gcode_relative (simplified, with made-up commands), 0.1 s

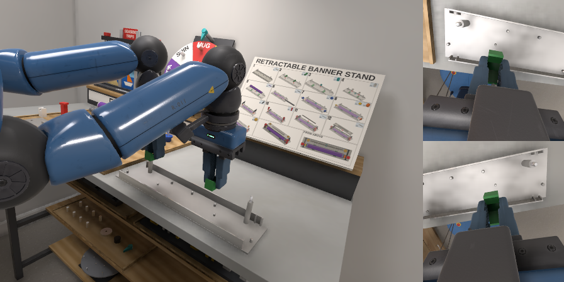R 517 -332 1023, 17 0 -99, -3 -100 0, 19. L 521 -153 1023, 17 0 -98, -3 -100 0, 19. Base. Camera 108 -545 1258, 82 47 -32, 54 -83 15

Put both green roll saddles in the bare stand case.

T1 G91 G1 X-0.2 Y-0.2 Z-4.9 A0.0 B0.0 C0.0 S8.5
T2 G91 G1 X0.0 Y-0.1 Z-4.6 A0.0 B0.0 C0.0 S9.4
